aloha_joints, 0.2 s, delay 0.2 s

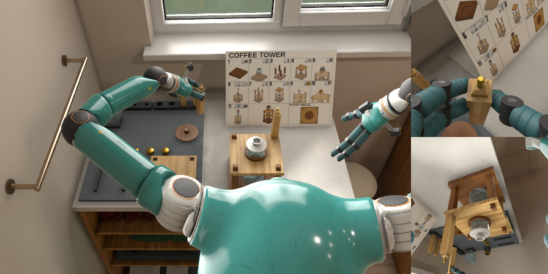R joints 61 86 -21 131 -61 76 79, 328 -171 1133, 14 53 -84, -97 24 0, 126, tips 0 -75 146, 12 74 147, -12 74 147. L joints 86 85 -80 99 -69 34 -110, 581 268 1048, 56 -48 -68, -70 -71 -7, 15, tips 0 16 144, 12 -16 146, -12 -16 146. Torso joints 484. Base. Camera -471 95 1971, 67 10 -74, 11 -99 -4
[1.495, 1.476, -1.399, 1.730, -1.209, 0.595, -1.925, 0.12, 0.000, 0.016, 0.144, 0.012, -0.016, 0.146, -0.012, -0.016, 0.146, 1.069, 1.508, -0.372, 2.282, -1.062, 1.327, 1.373, 1.00, 0.000, -0.075, 0.146, 0.012, 0.074, 0.147, -0.012, 0.074, 0.147, 0.484, 0.000, 0.000, 0.000]

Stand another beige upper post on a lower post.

[1.469, 1.461, -1.289, 1.750, -0.928, 0.763, -2.284, 0.01, 0.000, -0.014, 0.127, 0.012, 0.009, 0.135, -0.012, 0.008, 0.134, 1.068, 1.509, -0.372, 2.282, -1.063, 1.327, 1.373, 1.00, 0.000, -0.075, 0.146, 0.012, 0.074, 0.147, -0.012, 0.074, 0.147, 0.484, 0.000, 0.000, 0.000]
